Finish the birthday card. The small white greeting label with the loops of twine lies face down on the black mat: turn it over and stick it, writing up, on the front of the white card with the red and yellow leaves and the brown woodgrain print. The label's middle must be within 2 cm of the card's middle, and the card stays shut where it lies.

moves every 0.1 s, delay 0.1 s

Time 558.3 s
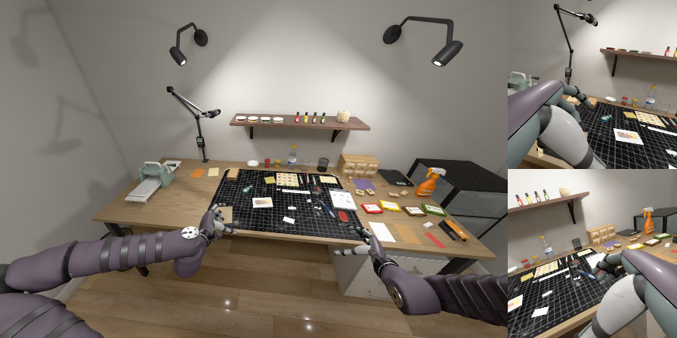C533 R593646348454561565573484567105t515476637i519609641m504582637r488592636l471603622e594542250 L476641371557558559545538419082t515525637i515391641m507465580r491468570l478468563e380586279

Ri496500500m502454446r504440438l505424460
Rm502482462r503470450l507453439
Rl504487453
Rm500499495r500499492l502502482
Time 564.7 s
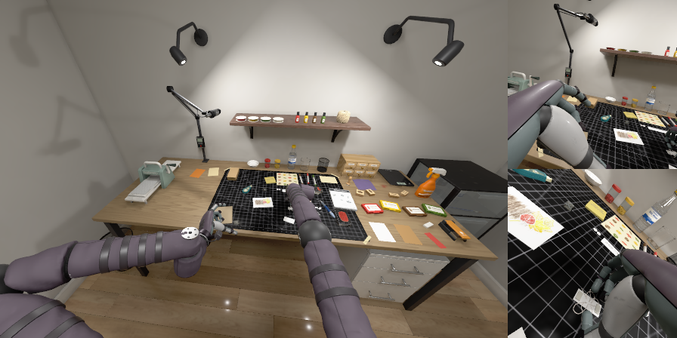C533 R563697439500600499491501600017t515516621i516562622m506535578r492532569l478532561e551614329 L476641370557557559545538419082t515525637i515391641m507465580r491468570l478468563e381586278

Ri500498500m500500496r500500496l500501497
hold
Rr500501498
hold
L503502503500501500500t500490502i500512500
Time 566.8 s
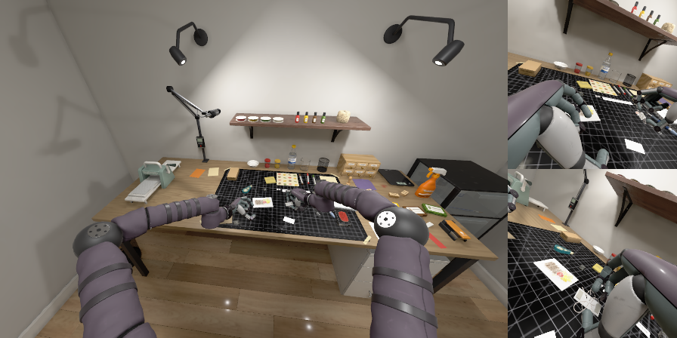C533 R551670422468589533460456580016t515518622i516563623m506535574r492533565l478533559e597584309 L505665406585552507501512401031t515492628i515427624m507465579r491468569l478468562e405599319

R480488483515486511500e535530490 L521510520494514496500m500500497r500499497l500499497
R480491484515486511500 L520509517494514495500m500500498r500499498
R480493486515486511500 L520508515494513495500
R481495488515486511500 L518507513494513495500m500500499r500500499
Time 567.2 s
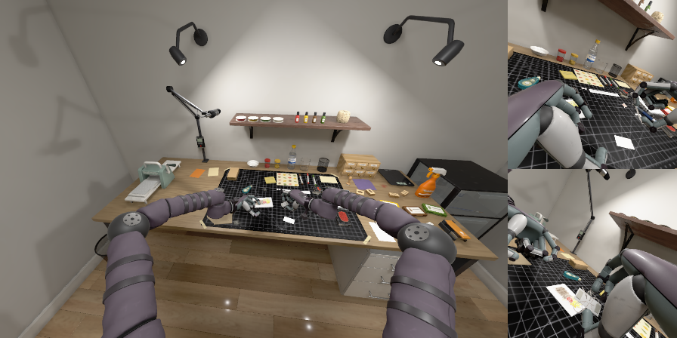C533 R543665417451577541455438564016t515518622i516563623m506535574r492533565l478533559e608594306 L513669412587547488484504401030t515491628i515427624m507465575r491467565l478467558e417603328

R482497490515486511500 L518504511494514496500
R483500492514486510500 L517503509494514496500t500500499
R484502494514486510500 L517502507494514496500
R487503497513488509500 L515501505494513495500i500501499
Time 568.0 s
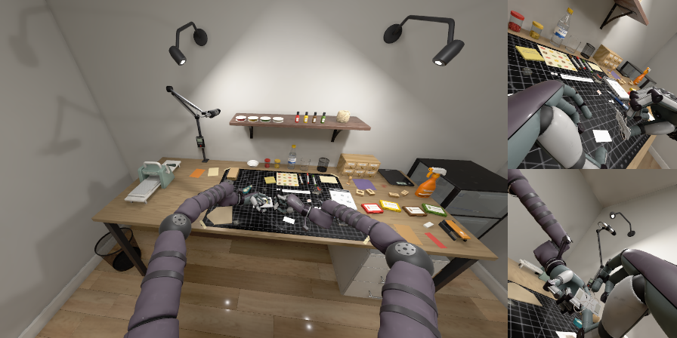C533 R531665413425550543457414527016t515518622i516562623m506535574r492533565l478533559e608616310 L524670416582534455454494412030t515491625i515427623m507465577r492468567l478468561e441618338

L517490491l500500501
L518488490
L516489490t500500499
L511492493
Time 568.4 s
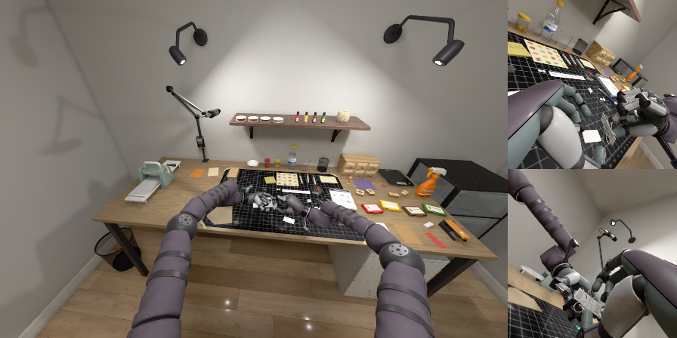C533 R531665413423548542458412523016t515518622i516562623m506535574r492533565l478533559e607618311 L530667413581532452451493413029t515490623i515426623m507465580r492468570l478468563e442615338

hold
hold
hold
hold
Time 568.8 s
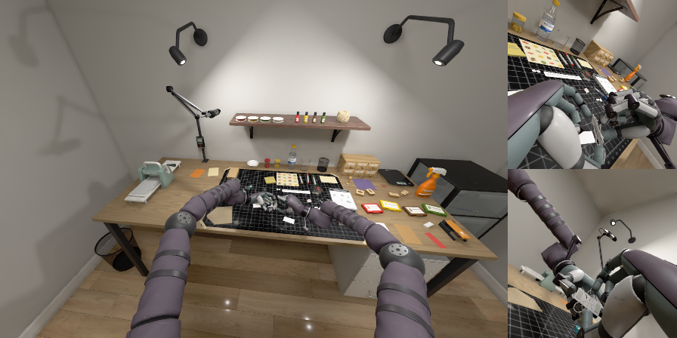C533 R531665413423548542458412523016t515518622i516562623m506535574r492533565l478533559e607618311 L532666412581532452451493413029t515490623i515426623m507465580r492468570l478468563e442614338

hold
R499498499
R498498500 L499498498
hold
hold
R499499499
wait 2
L501498499
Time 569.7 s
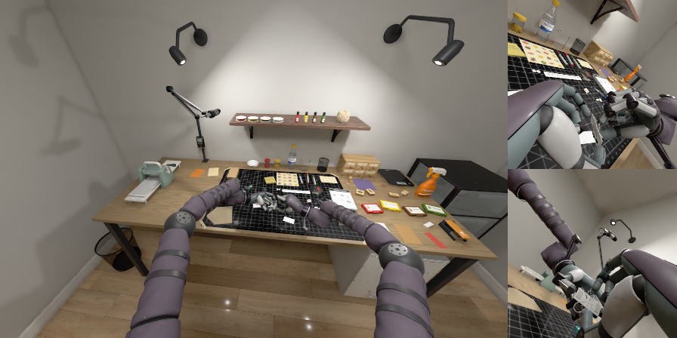C533 R530665414423548542458412523016t515518622i516562623m506535574r492533565l478533559e607618311 L532666412581532452451493413029t515490623i515426623m507465580r492468570l478468563e442614338

L501498500500501500500t500496499i500505499
hold
hold
Lt500498500i500501500
Lt500498499i500502499m500500498r500500499l500500498
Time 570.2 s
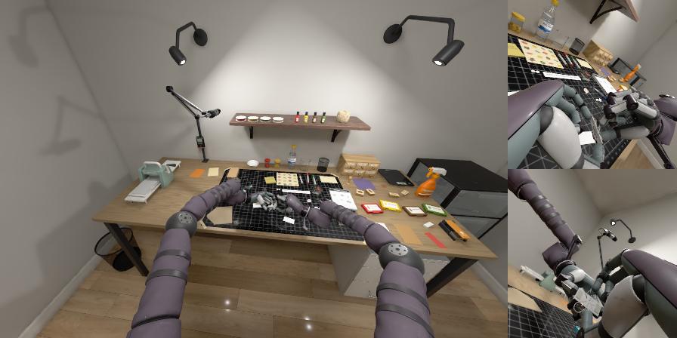C533 R530665414423548542458412523016t515518622i516563623m506535574r492533565l478533559e607618311 L532666412581532451450493414024t515486622i515429623m507465580r492468570l478468562e443614338

Lm500500496r500499497l500500497
hold
L500499499t500498500m500500496r500499497l500499497
Lr500500498
hold
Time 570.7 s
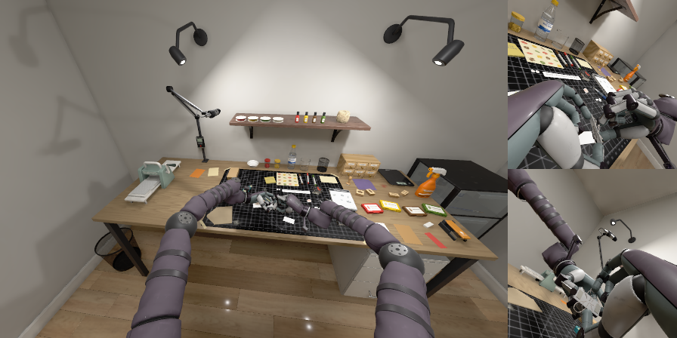C533 R530665414423548542458412524016t515518622i516562623m506535574r492533565l478533559e607618311 L532666412581532451450493413024t515486622i515429622m507465575r492467566l478467558e443614338

Rm500500499l500500499
Rt500500499i500500499m500500501r500500501l500499500
Rt500499499i500504500m500500504r500499504l500499503
Rt500497499i500506500m500500506r500499505l500499505
Rt500497500
hold
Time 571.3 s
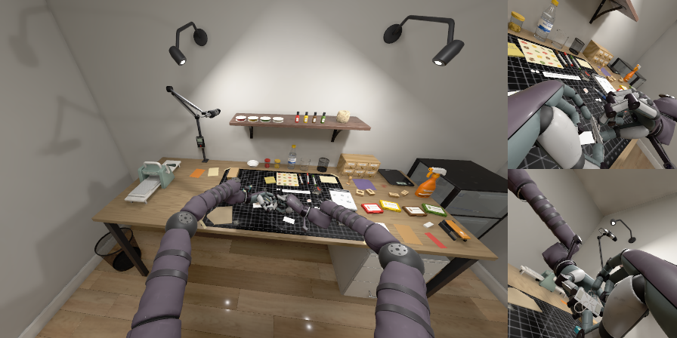C533 R530665414423548542458412523022t515515621i516568622m506535579r492532569l478532562e607618311 L532666412581532451450493414024t515486622i515429622m507465574r492467565l478467558e443614338

R501498498t500497500i500504500 L499499499
R506496496t500497500i499504500 L497499501504501502500
R513492492 L494499503508503504500
R522487487501502499500 L492499504513505507500
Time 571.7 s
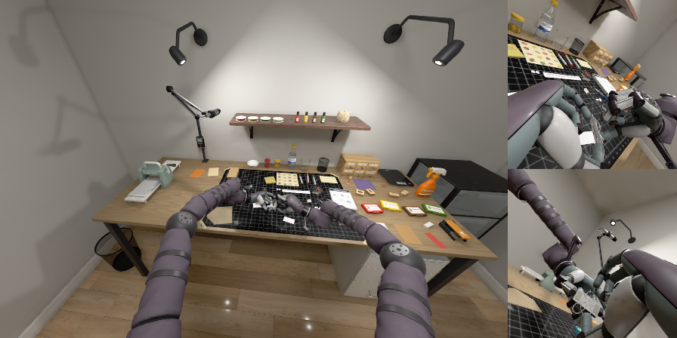C533 R532664413423548542458412523027t515512622i515572623m506535580r492532570l478532563e608617310 L532666413580536451449495414024t515486622i515429622m507465574r492467565l478467558e443614338

R530484482501504497500 L491499505517506510500
R534484478501506495500 L491498506519507511500
R536485477501507494500 L491497506520507511500
R536486477502508494500 L491499507519507511500
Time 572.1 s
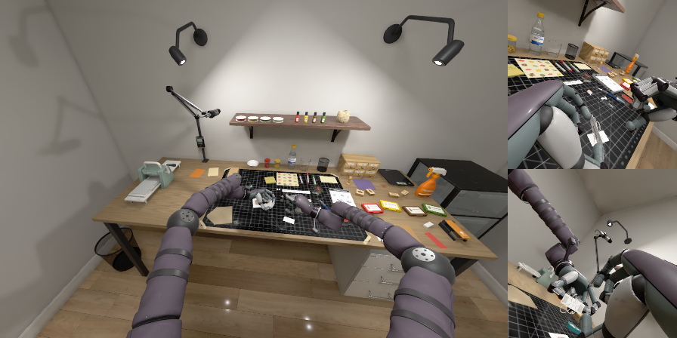C533 R544659406429551548456414525027t515512622i515572622m506535580r492532570l478532563e618609301 L528667415570555455442507419024t515486622i515429622m507465574r492467565l478467558e445610338

R536487477502508494500 L491499508519507512500
R536489477502508495500 L492499508520507512500
R537491476502507495500 L493499508520507512500
R537492477501507495500 L492501509520507511500
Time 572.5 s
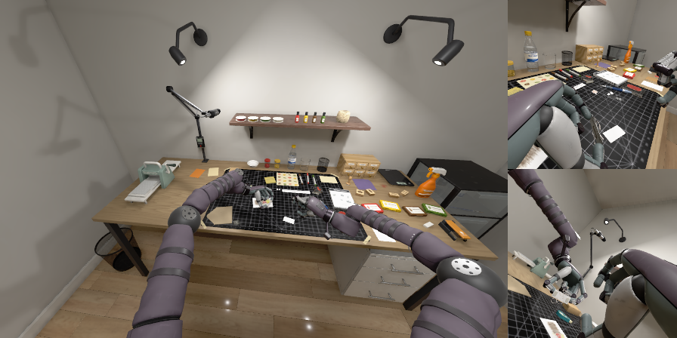C533 R558655399437554556453416528027t515512622i515572622m506535580r492532570l478532563e626601289 L524668419557574465434516427024t515486622i515429622m507465574r492467565l478467558e447606338

R537492477501506494500 L493501510520507511500
R536494477501506495500 L493501510520507511500
R536495477502506495500 L493501510519507512500
R532496479501506496500 L493503510519507512500
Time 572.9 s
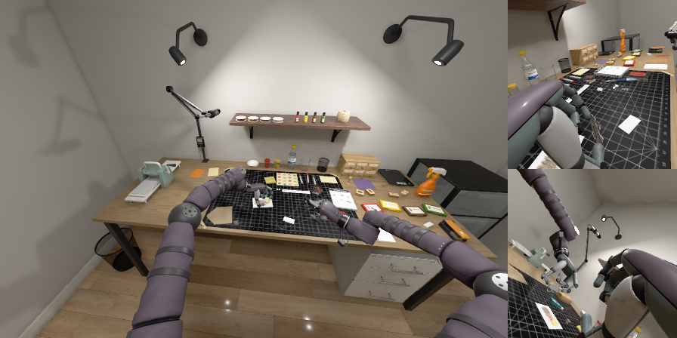C533 R571653391446557562450419530027t515512622i515572622m506535580r492532570l478532563e630594277 L521670424543588480425523438024t515486622i515429622m507465574r492467565l478467558e448603337

R526496483501505496500 L494503510520507512500
R518497488 L494504510520507511500
R512498492501502498500 L495505511520508511500
R506499495 L494506512519507511500
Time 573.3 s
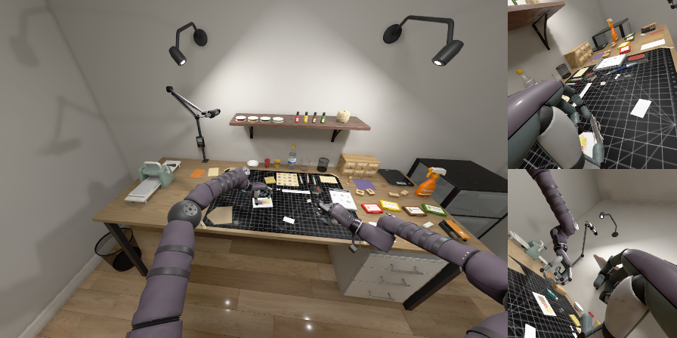C533 R579653387451558565448421532027t515512622i515572622m506535580r492532570l478532563e631591271 L518672429529596499417525451024t515486622i515429622m507465574r492467565l478467558e449600337

L496507512519507511500
L496508512520507511500
L497509512520507511500
L497510512520507512500
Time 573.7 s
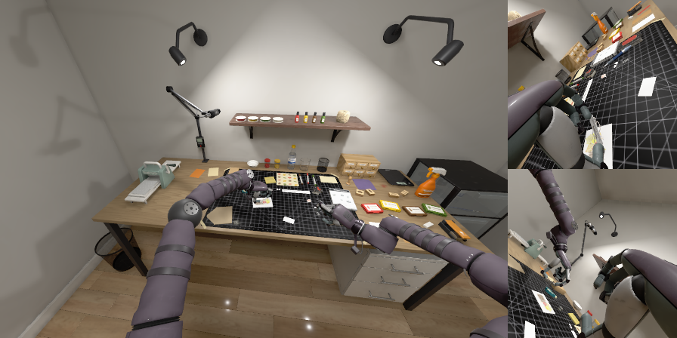C533 R580653386452558565448421532027t515512622i515572622m506535580r492532570l478532563e632591270 L517675435517596520409523465024t515486622i515429622m507465574r492467565l478467558e450598337

L498511512520507512500
L498513512520507512500
L499514513520507511500
L500516513519507511500
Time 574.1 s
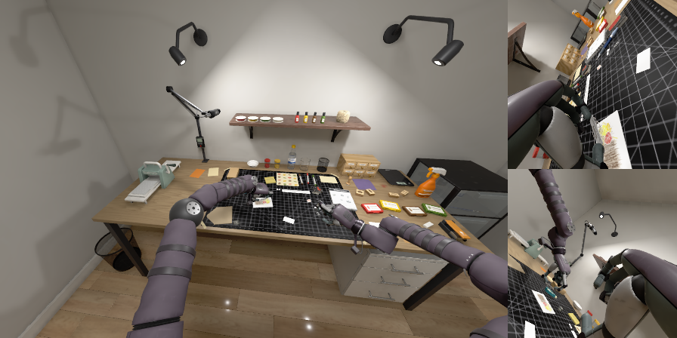C533 R580653386451558565448421532027t515512622i515572622m506535580r492532570l478532563e632591270 L515679441506591542404516478024t515486622i515429622m507465574r492467565l478467558e451598337

L501517513519507511500
L501519514520507511500
L501519514520507511500
L501518511517507510500
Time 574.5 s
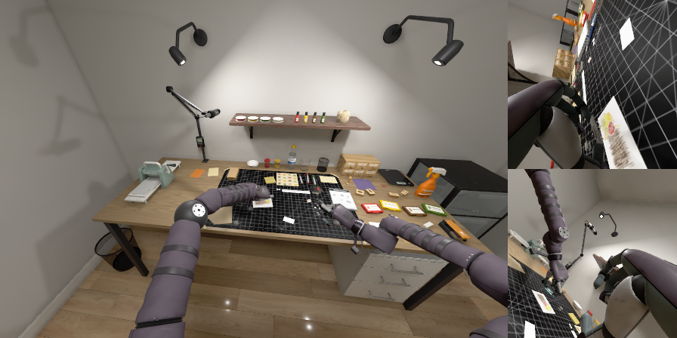C533 R580653386451558565448421532027t515512622i515572622m506535580r492532570l478532563e632591270 L516685447499578562401507489024t515486622i515429622m507465574r492467565l478467558e454602338

L502515509514505508500
L502513508509503505500
L502512508505502503500
L500508506
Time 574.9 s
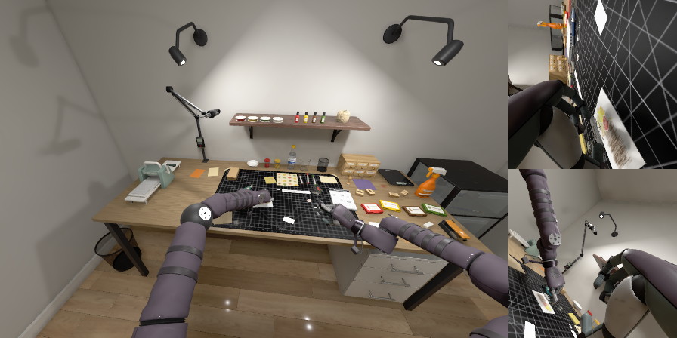C533 R580653386451558565448421532027t515512622i515572622m506535580r492532570l478532563e632591270 L517690451496570572400500495024t515486622i515429622m507465574r492467565l478467558e457606339

L499503502501500500500
hold
hold
hold
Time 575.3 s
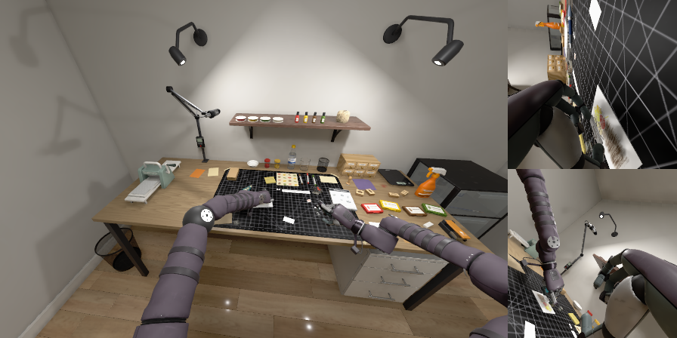C533 R580653386451558565448421532027t515512622i515572622m506535580r492532570l478532563e632591270 L517691452496569572400500495024t515486622i515429622m507465574r492467565l478467558e458608339

L499505500
L498510500
L498511500
L499507500r500500499
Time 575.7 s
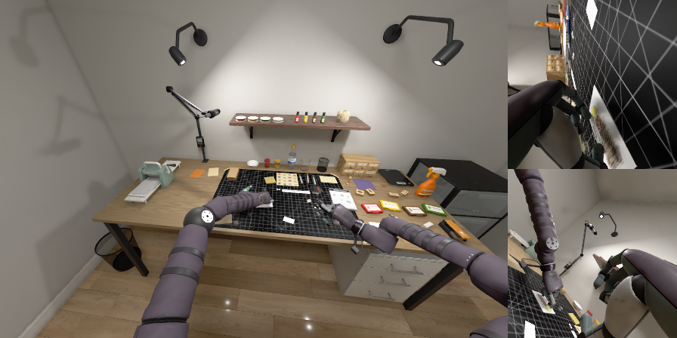C533 R580653387451558565448421532027t515512622i515572622m506535580r492532570l478532563e632591270 L516694452496569572400500495024t515486622i515429622m507465574r492467565l478467558e458610339

Lt500499500i500501500r500500499
Lt499501500i500499500r500500501
Lt500503500i500497500r500500501
hold
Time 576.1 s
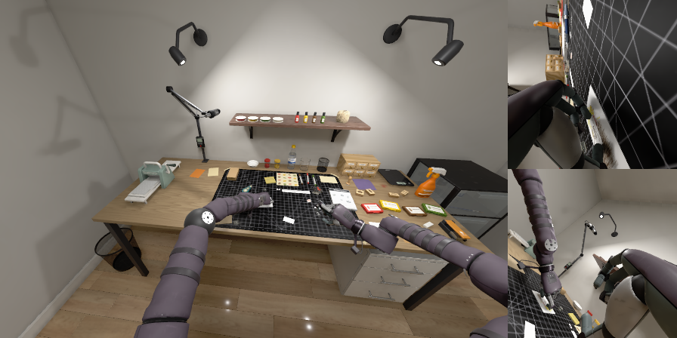C533 R580653386451558565448421532027t515512622i515572622m506535580r492532570l478532563e632591270 L517695453496569572400500495026t514487622i515428622m507465574r492467565l478467558e458611339

Lt500502500i500499500
Lt501501500
L499496499
L499493499t501497500i500505500m500500506r500501505l500501505
L499493499t501495500
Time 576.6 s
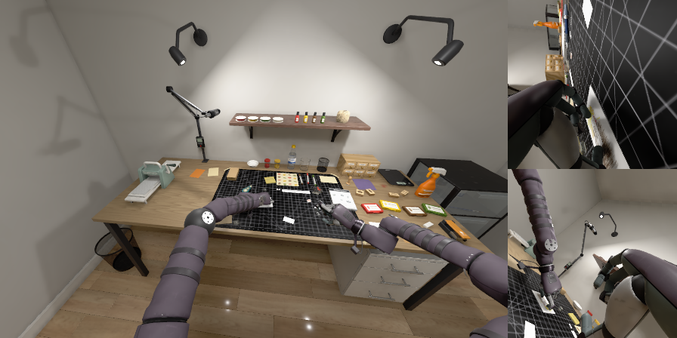C533 R580653386451558565448421532027t515512622i515572622m506535580r492532570l478532563e632591270 L517695453496569572400500495028t515489622i515427622m507465574r492467566l478467558e458611339

Li500505500
Lt500495500i500504500l500500501
Lt500497500
Li500502500
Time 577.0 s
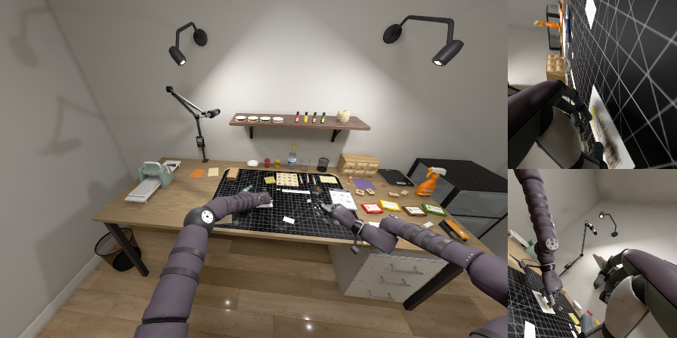C533 R580653386451558565448421532027t515512622i515572622m506535580r492532570l478532563e632591270 L517694453496569572400500495019t515483622i515434622m507465580r492468570l478468563e458610339

Lt500501500i500502500m500500499r500500499l500500499
Lt500501500m500500497r500499497l500500497
Lm500500499r500500499l500500499
L499501499t500498499i500501499m500500498r500500499l500500499
L499504499t501498500i500499500m500500502r500500502l500500502
L499507499
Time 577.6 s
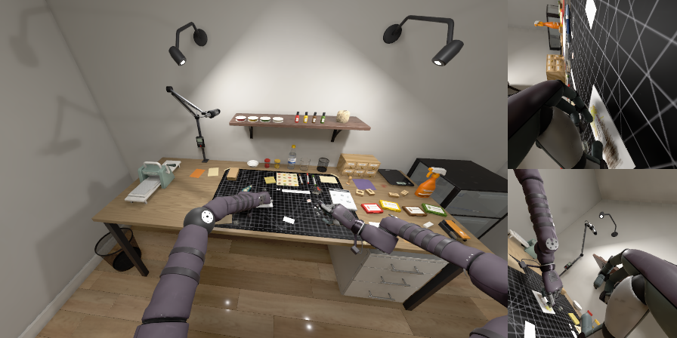C533 R580653386451558565448421532027t515512622i515572622m506535580r492532570l478532563e632591270 L517694453496569572400500495016t515482621i516437622m507465578r492468569l478468561e458611339

L499506499
L499505499
hold
hold
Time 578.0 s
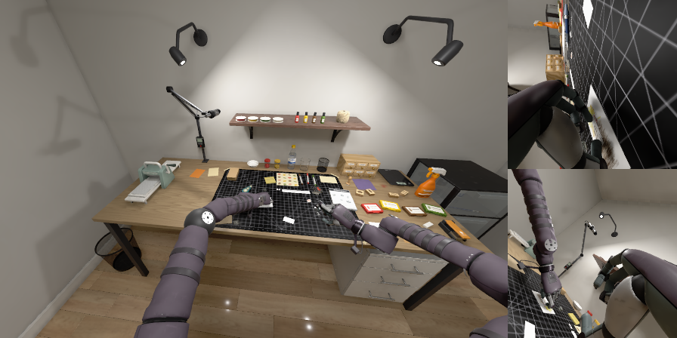C533 R580653387451558565448421532027t515512622i515572622m506535580r492532570l478532563e632591271 L517695453496569573400500495016t515481621i515436622m507465580r492467570l478468563e458612339

Li500499501
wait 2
L499498498t502501501
L499492497t502506501i500492501
L497483491t502516510i499477516
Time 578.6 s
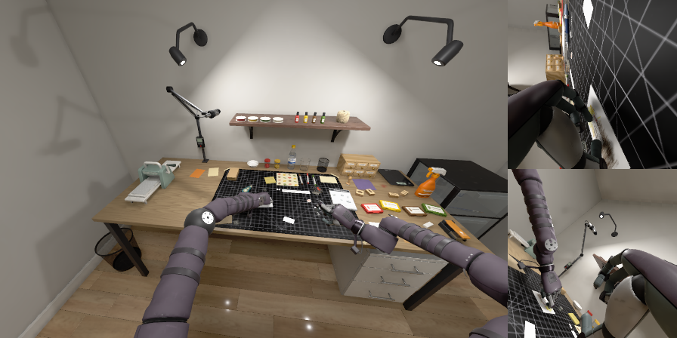C533 R580653387451558565448421532027t515512622i515572622m506535580r492532570l478532563e632591271 L517694453496569572400500495018t515482622i515433623m507465580r492467570l478468563e458611339

L494475484t501523517i499479517
L489466474t499515515i500489512
L484463467t499506507
L479461463t499499501
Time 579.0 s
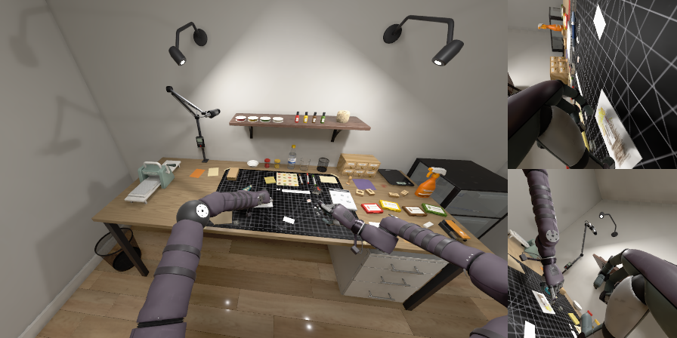C533 R580653386451558565448421532027t515512622i515572622m506535580r492532570l478532563e632591270 L514684445496569573400500495048t516502639i515414639m507465580r492467570l478468563e454595336

L477463461i500501500
L474465460
L473467459
L470469459
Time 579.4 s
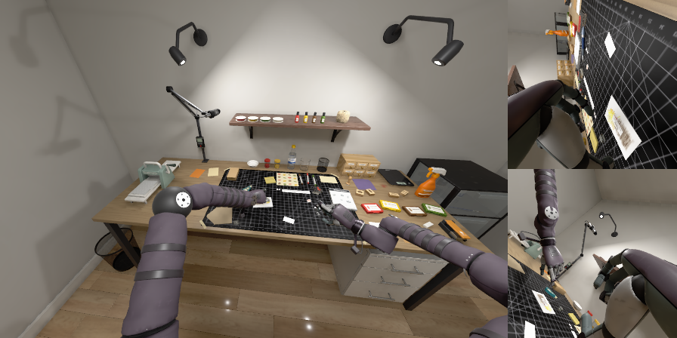C533 R580653386451558565448421532027t515512622i515572622m506535580r492532570l478532563e632591270 L505672431496569573400500495046t515501638i515415639m507465580r492467570l478468563e445576327

L469472459
L472477464
L477482470
L483487479
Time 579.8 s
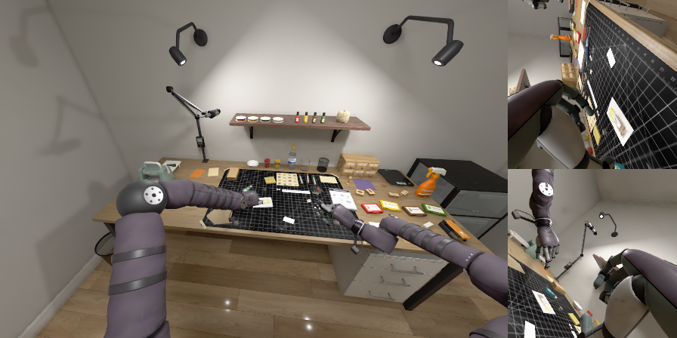C533 R580653387451558565448421532027t515512622i515572622m506535580r492532570l478532563e632591271 L496663418496569573400500495046t515501638i515415639m507465580r492467570l478468563e436565317

L487491486
L493495492
hold
L499499498
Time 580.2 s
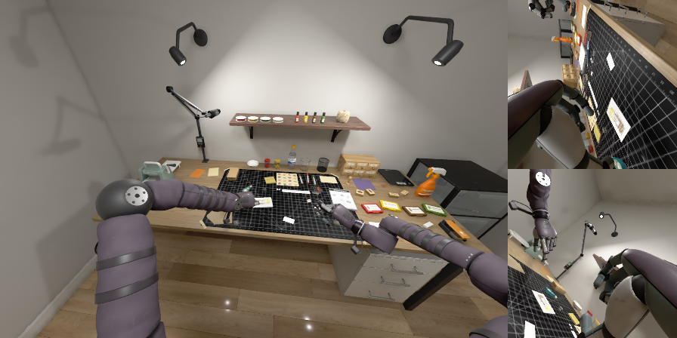C533 R580653387451558565448421532027t515512622i515572622m506535580r492532570l478532563e632591271 L493661415496569572400500495046t515501638i515415639m507465580r492467570l478468563e433562314

hold
hold
hold
hold
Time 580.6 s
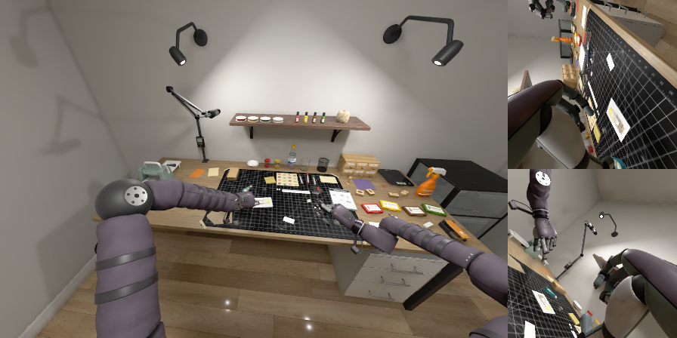C533 R580653387451558565448421532027t515512622i515572622m506535580r492532570l478532563e632591271 L493661415496569572400500495046t515501638i515415639m507465580r492467570l478468563e433562313

hold
hold
hold
hold
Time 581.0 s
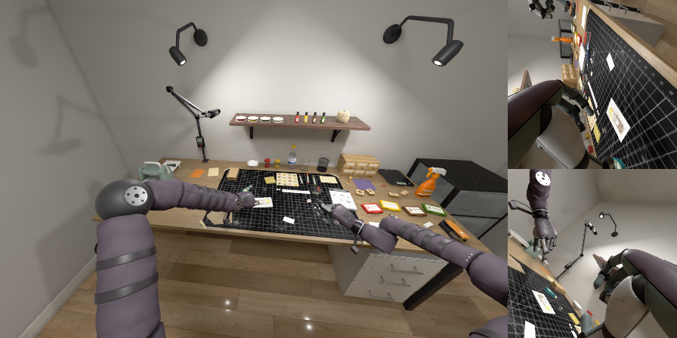C533 R580653387451558565448421532027t515512622i515572622m506535580r492532570l478532563e632591271 L493661415496569572400500495046t515501638i515415639m507465580r492467570l478468563e433562313

done
